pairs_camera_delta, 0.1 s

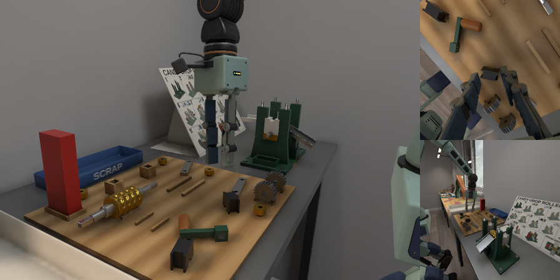R 19 29 582, 0 99 11, -60 -9 79, 36. Base. Camera 312, 3 -96 -28

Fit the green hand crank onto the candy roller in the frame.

position x=-19 y=+16 z=-19 rotation rx=-0.9 ry=-18.8 rz=-1.7 | base forward=+0 left=+0 turn_left=+0.0
